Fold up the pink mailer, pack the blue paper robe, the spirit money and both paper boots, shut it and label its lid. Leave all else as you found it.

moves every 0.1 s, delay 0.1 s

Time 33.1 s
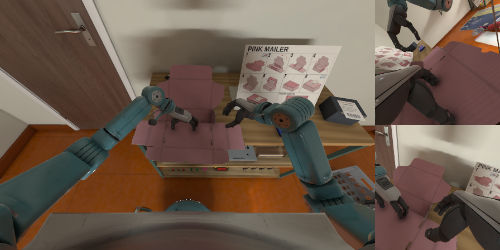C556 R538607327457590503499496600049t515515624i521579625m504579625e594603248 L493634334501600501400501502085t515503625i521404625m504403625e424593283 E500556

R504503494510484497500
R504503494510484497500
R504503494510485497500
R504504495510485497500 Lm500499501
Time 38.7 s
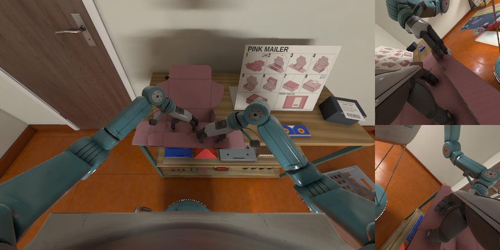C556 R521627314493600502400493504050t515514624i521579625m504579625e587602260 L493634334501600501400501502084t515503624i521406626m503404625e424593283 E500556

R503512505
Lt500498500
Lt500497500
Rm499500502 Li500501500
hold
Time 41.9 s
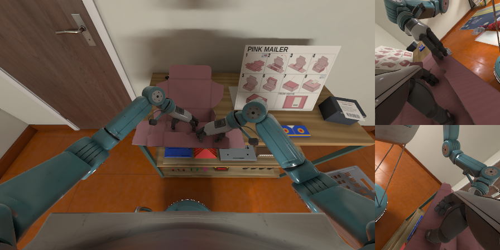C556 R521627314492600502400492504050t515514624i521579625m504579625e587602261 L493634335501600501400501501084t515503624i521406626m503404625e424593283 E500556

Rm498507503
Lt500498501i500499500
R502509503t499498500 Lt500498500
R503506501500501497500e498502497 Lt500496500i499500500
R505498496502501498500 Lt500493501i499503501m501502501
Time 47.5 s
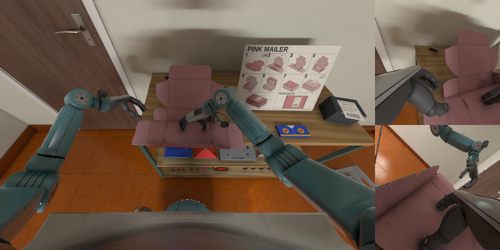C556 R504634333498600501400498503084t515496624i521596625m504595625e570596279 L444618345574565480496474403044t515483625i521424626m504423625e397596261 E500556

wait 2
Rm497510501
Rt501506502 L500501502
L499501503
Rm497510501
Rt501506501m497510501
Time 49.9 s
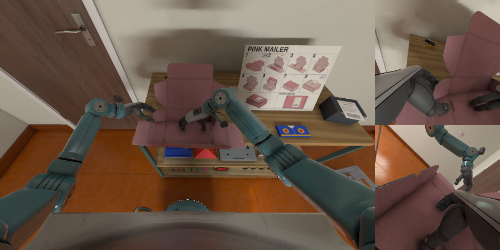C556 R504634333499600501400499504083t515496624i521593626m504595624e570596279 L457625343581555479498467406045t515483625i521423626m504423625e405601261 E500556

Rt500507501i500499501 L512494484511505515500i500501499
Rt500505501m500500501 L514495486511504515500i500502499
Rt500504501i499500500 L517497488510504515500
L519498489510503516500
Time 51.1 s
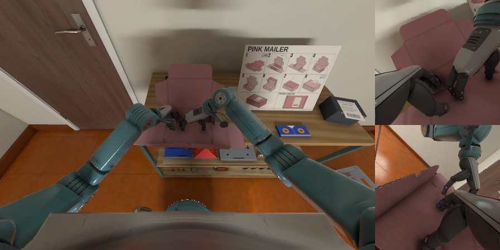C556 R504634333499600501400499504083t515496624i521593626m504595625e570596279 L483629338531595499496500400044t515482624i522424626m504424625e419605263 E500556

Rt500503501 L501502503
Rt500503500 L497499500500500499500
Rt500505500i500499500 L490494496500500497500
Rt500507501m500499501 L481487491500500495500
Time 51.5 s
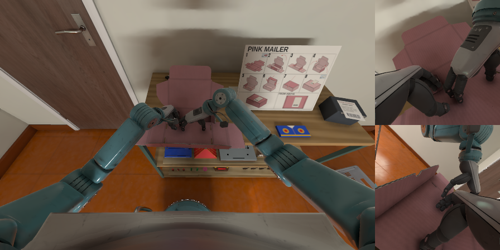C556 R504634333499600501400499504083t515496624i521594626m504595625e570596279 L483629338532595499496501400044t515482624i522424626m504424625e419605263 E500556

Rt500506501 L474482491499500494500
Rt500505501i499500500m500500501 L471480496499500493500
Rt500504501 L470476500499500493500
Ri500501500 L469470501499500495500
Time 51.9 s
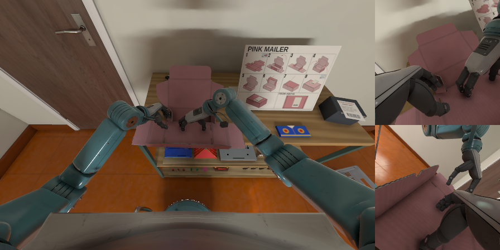C556 R504634333499600501400499504084t515496624i521594626m504595625e570596279 L471619335541591499497501400044t515482624i522424626m504424625e407603258 E500556

Rt500503501m500501501 L471468500500502498500
Rt500503500 L476472497502505500500
L483482494504509502500
Rt500505500i499500500m500500501 L490494490505514504500
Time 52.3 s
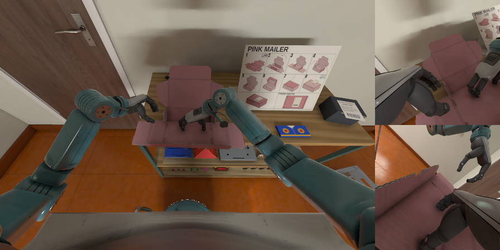C556 R504634333499600501400499504084t515496624i522594626m505595625e570596279 L461608334542591499492503400044t515482624i522424626m504424625e400599259 E500556

Rt500504501 L495501488506516505500
Ri499501500 L496504488507517505500
Rt500503501m500501501 L496505487507517505500
L497504487507518505500
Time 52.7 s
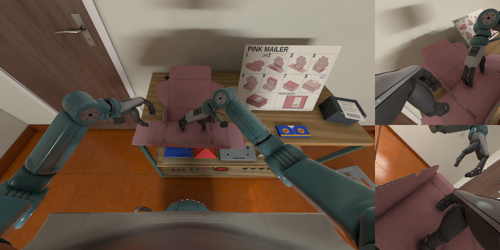C556 R504634333499600501400499504084t515496624i521594626m504595625e570596279 L458608329535594499468511406044t515482624i522424626m504424625e392595255 E500556

Ri500502500 L497504487507518505500
L496505487507517505500
Ri500501500 L496505487507517505500
Rt500504501m500500501 L497504487507517505500
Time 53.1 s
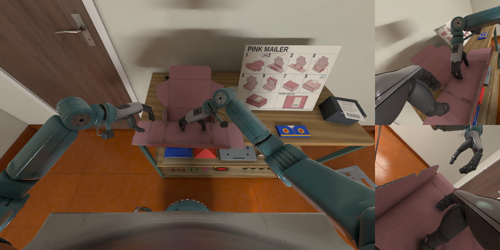C556 R504634333499600501400499504083t515496625i521594626m504595625e570596279 L456609322528596502444518419044t515482624i522424626m504424625e385591251 E500556

Rt500505501i499500500 L497503490506513504500
L498502496503507502500
Rt500507501i500498500m500499501
Rt500508501 L500501502499500500500
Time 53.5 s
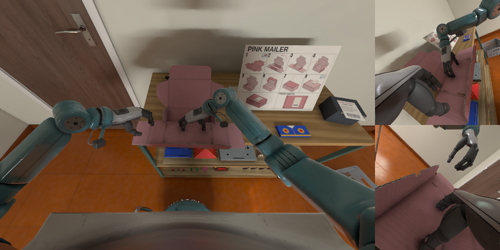C556 R504634333499600501400499504083t515496625i521594626m504595625e570596279 L455610319524597505431520430044t515482624i522424626m504424625e381587249 E500556

hold
L500502500500501500500
Rt500507501 L498503495503507502500
Rt500506500i499499500 L497504490505513504500
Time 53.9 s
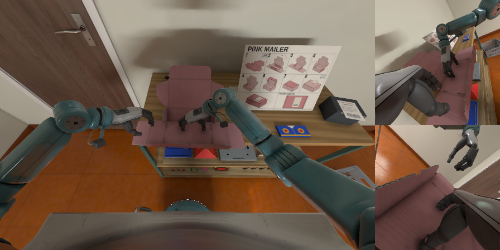C556 R504634333499600501400499504083t515496625i522594626m505595625e570596279 L455611319524597504430520431044t515482624i522424626m504424625e381587249 E500556

Rt500505500i499500500 L497504487507517505500
Rt500504501m500500501 L496504487507518505500
Rt500504501i500501500 L496504487507517505500
Rm500501501 L496504487507517505500
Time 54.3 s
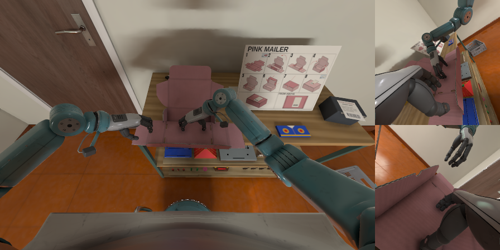C556 R504634333499600501400499504084t515496624i521594626m504595625e570596279 L453612313518598509414520452044t515482624i522424626m504424625e377583247 E500556

L496505486507517505500
Rt500503501 L496505486507517505500
Ri500502500 L496505486507517506500
Rt500502500 L496504487507517506500
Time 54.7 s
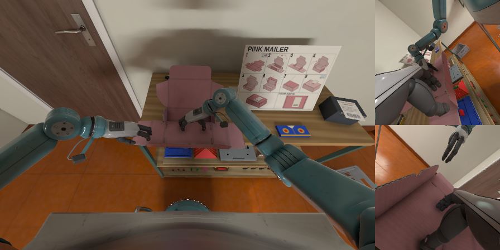C556 R504634333499600501400499504084t515496625i521594626m505595625e570596279 L452614307514598517404517478044t515482624i522424626m504424625e374579244 E500556

Rt500504500i500501500 L496504487507518505500
Rt500507501i500499500m500499501 L496504487507517505500
Rt500506501 L497503492504510503500
Rt500505501i499500500m500500501
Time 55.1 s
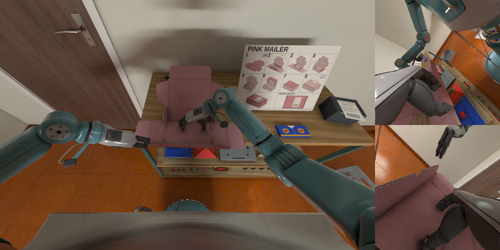C556 R504634333499600501400499504084t515496624i521594626m505595625e570596279 L450615301511596524401511503044t515482624i522424626m504424625e371575243 E500556

Rt500504501 L500501502
Ri500501500
Rt500503501
Rt500503500m500501501 L501511501501500501500t500503500i500496500m500497500
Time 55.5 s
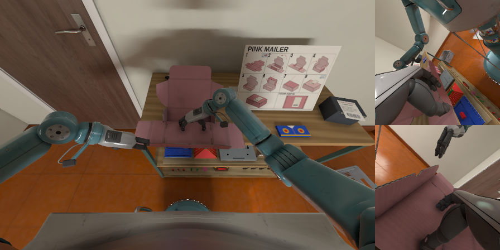C556 R504634333499600501400499504083t515496625i521594626m505595625e570596279 L450615301511596524401511504044t515482624i522424626m504424625e371575243 E500556

Rt500504500m500500501 L502531501504500503500
Rt500506501i500499500 L501542505505500505500
Rt500505501 L499540511504502505500
Ri499500500 L497528519503505503500
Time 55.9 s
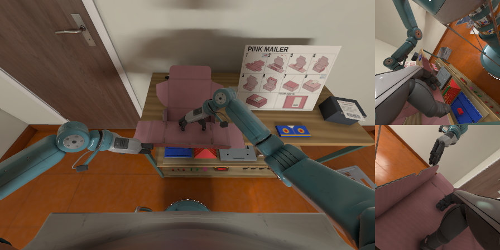C556 R504634333499600501400499504084t515496624i521594626m505595625e570596279 L450628302507595529400506505049t515485624i522421626m504421625e373579241 E500556

Rt500504501i500501500 L496514527502510501500
L498504531500514500500
Rt500503500m500501501 L502499531498516499500
L508497529495515499500
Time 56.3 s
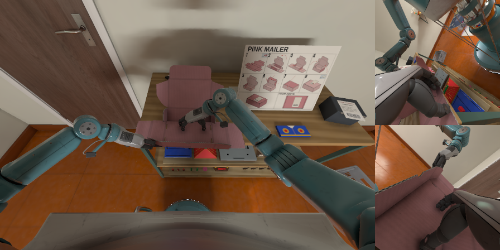C556 R504634333499600501400499504084t515496625i521594626m505595625e570596279 L449633313511595529402504521050t515485624i522421626m504420625e379585249 E500556

Rt500504501m500500501 L513496528492512500500
Rt500504501 L516498523488505502500
Rt500503501 L518501517486497504500
Rt500503500 L518503511485491505500
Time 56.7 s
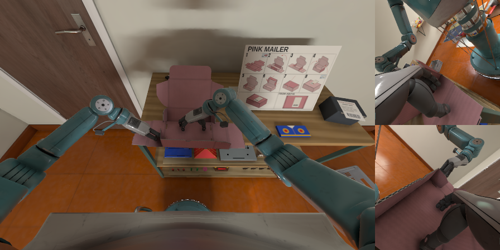C556 R504634333499600501400499504084t515496624i521594626m505595625e570596279 L455632323513598515406508533049t515485624i522421626m504421625e390588265 E500556

L517504507486488505500
L517503504487487504500
Rm499501501 L517502502489485504500
L519502499489485505500
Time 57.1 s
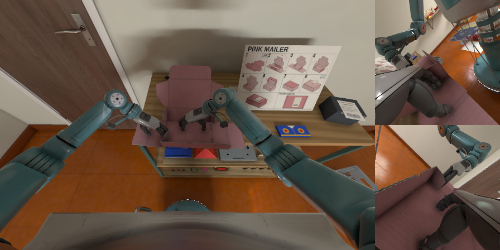C556 R504634333499600501400499504084t515496624i522594626m505595625e570596279 L462633324506600496401507515050t515486624i522421626m504421625e398589273 E500556

Rt500503501i500502500 L524501495489487505500
L527501490492491504500
L526501485496497502500
Rt500502500 L519501486498501501500i499500499
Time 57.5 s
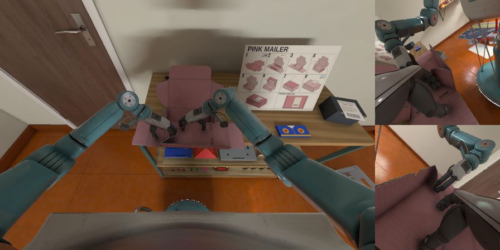C556 R504634333499600501400499504084t515496624i521594626m504595625e570596279 L472633320501599484400501499050t515486624i521421626m504421625e403590276 E500556

L509502493
Ri500501500 L503502498i500499499
hold
L500502501
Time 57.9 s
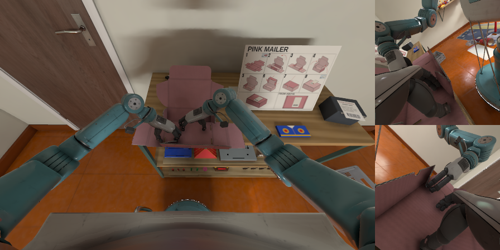C556 R504634333499600501400499504084t515496624i521594626m504595625e570596279 L476633317500599483400500500049t515486624i521422625m504422625e405591276 E500556

L498502503i500498501m500498501
L491502509501501500500
L481502517503501500500m500498501
L470502519506502499500m500499500
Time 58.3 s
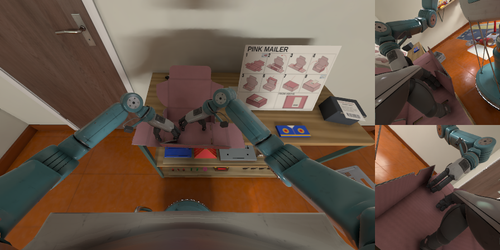C556 R504634333499600501400498504084t515496624i521594626m504595625e570596279 L473633319501599484400501501051t515486624i521419625m504420625e405591276 E500556

L462501513509503498500i501501500
L462494505510504496500
L467483498509504494500i500501500m500501500
L477470498505501491500
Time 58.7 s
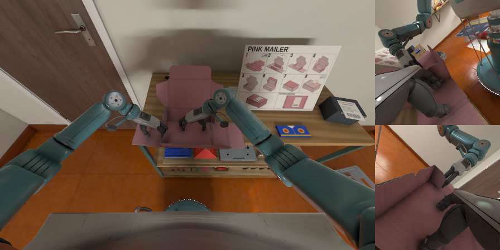C556 R504634333498600501400498504084t515496624i521594626m504595625e570596279 L459631323505600496400505506051t515486624i522420626m504419625e397589272 E500556

L490457500501498487500
L499461501499497488500
L501481501
L500496501499500498500
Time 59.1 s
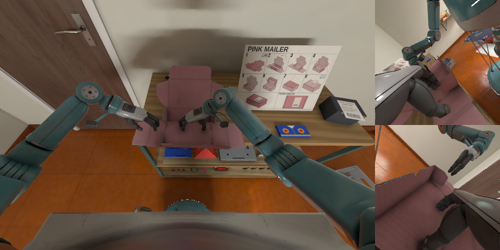C556 R504634333498600501400498504084t515496624i521594626m504595625e570596279 L456616323520598500402520504050t515486624i521420626m504420625e388585267 E500556

L500501502500500499500
hold
hold
hold
Le506507499
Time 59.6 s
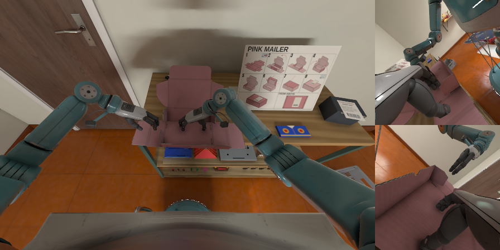C556 R504634333498600501400498504084t515496624i521594626m504595625e570596279 L456616323521598500402521504050t515486624i521420626m504420625e388585267 E500556

Le513515498
Le517519497
L500501501e519518497
Le513511498
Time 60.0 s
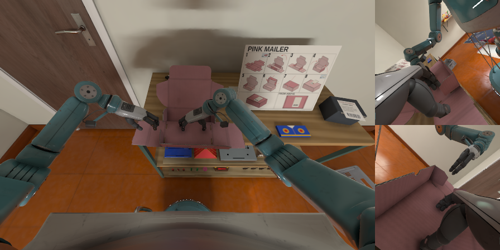C556 R504634333498600501400498504084t515496624i521594626m504595625e570596279 L456615323522598500402522504050t515486624i521420626m504420625e393590266 E500556

hold
hold
hold
L508502482505499501500
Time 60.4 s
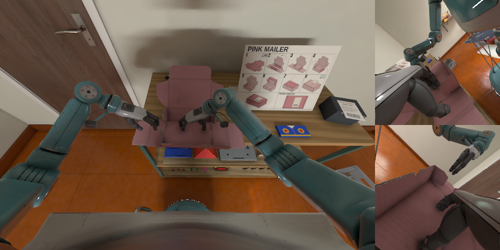C556 R504634333498600501400498504084t515496624i521594626m504595625e570596279 L456616323521598500402521504050t515486624i521420626m504420625e396593265 E500556

L516503463511498501500
L520503454514498501500
L520503457514498501500
L518509465512499500500e497509460
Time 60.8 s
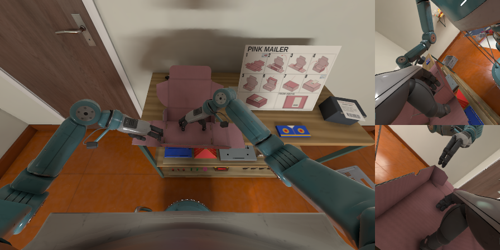C556 R504634333498600501400498504084t515496624i521594626m504595625e570596279 L462616309519597516402519504050t515486624i521420626m504420625e392596253 E500556

L513515476509499500500e502509466
L508521494505499500500
L503523510502500500500
L501515517
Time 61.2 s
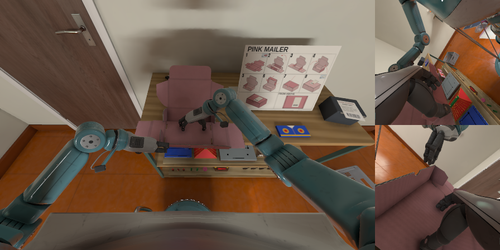C556 R504634333498600501400498504084t515496624i521594626m504595625e570596279 L467624302518594528402518505050t515486624i521420626m504420625e393600239 E500556

L500504517
L500500511
L499501502
L497504491500499499500
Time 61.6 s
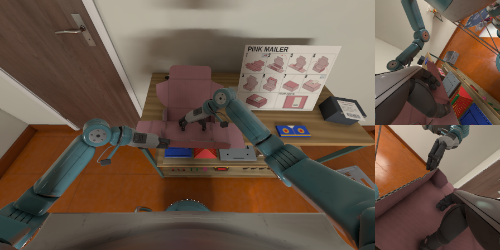C556 R504634333498600501400498504084t515496624i521594626m504595625e570596279 L467625306519594527402518505050t515486624i521420626m504420625e394600243 E500556

L493507483502498498500
L484510485506496494500
L475511491509494491500
L470513495511492489500e489487450
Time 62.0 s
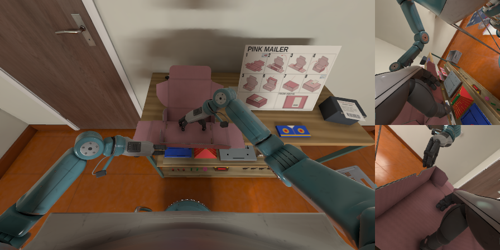C556 R504634333498600501400498504084t515496624i521594626m504595625e570596279 L461628301524590536403526501050t515486624i521420626m504420625e388597227 E500556

L469514496512491489500e497489451
L468514496512491489500e505493455
L468514497512491489500
L468515498512491489500
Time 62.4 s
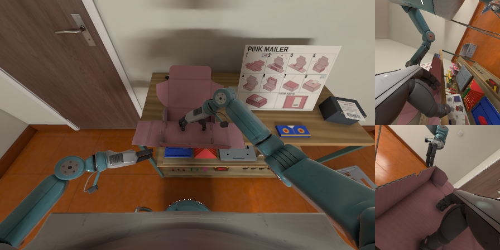C556 R504634333498600501400498504084t515496624i521594626m504595625e570596279 L449633299532579552408540496050t515486624i521420626m504420625e388594212 E500556

L470515498512491489500
L475517500513493490500
L481520504514496492500
L489523511516499494500
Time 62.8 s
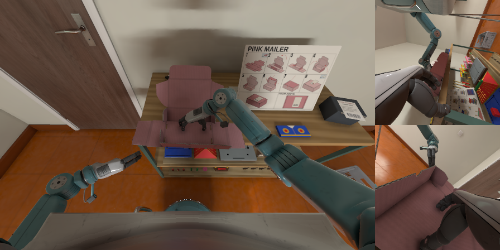C556 R504634333498600501400498504084t515496624i521594626m504595625e570596279 L438639299537563569417555494050t515486624i521420626m504420625e400598201 E500556

L495526515517501495500
L499523520514501497500
L501518523509501498500
L501511516
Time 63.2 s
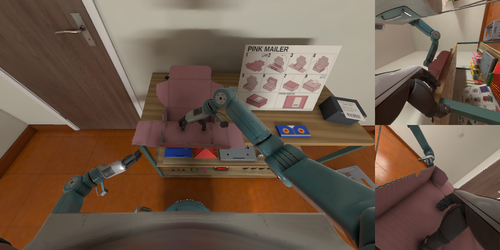C556 R504634333498600501400498504084t515496624i521594626m504595625e570596279 L436648307541542581421561509050t515486624i521420626m504420625e411608214 E500556

hold
hold
hold
L500501501
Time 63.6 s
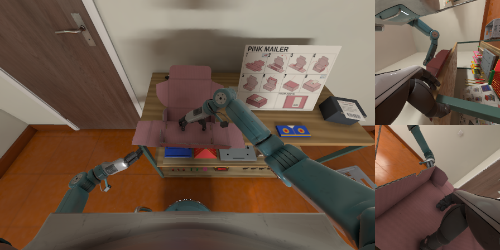C556 R504634333498600501400498504084t515496624i521594626m504595625e570596279 L436649309542541581421561509050t515486624i521420626m504420625e411609216 E500556

L500500505
L500496513
L500488515500501500500
L501477510501502499500
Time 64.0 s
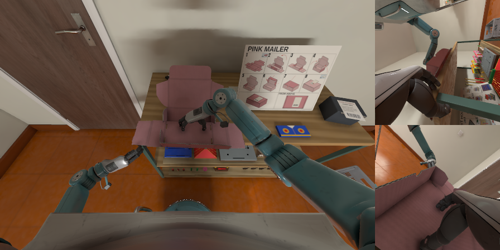C556 R504634333498600501400498504084t515496624i521594626m504595625e570596279 L436648312542542581421561509050t515486624i521420626m504420625e411609217 E500556

L504468506502504497500e489495499
L509461509502508494500
L512462510498512493500
L514468511494515494500m498499500
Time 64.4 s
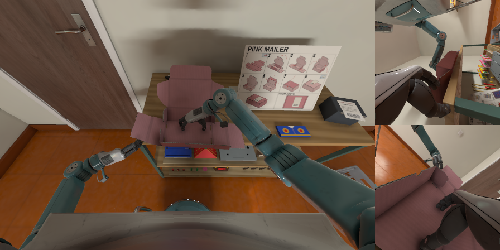C556 R504634333499600501400499504084t515496624i521594626m504595625e570596279 L439634314551538577426565518050t515486624i521420626m505421625e407607218 E500556

L514475511490515495500
L515479511487514496500
L513482511485513498500
L512485511484512499500
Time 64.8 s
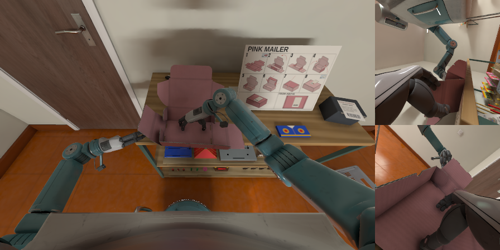C556 R504634333499600501400499504084t515496624i521595626m503595625e570596278 L445624317568545558434572522050t515486624i521420626m503421625e400605228 E500556

L512487511483512500500
L513488512483511501500
L514488513484511503500m500499500
L514489514484511504500
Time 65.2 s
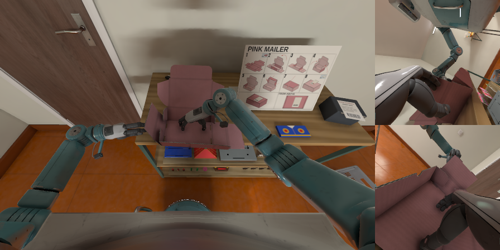C556 R504634334499600501400499504084t515496624i521595626m503595625e570596278 L452618321576558530436576514050t515486624i521421626m503421625e395601245 E500556

L515490516484510505500m501499500
L515490517485510506500e502487539
L513492515488508505500e503488534
L509495511492505504500
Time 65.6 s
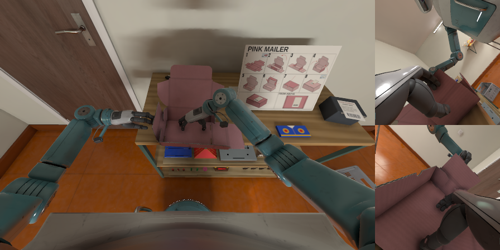C556 R504634333499600501400499504084t515496624i521595626m503596625e570596278 L457614326574567508433574508050t515486624i521421626m504420625e396597257 E500556

L502498507495503502500
L493502505497501501500
L480508504497500501500
L466515504496500502500m500501500
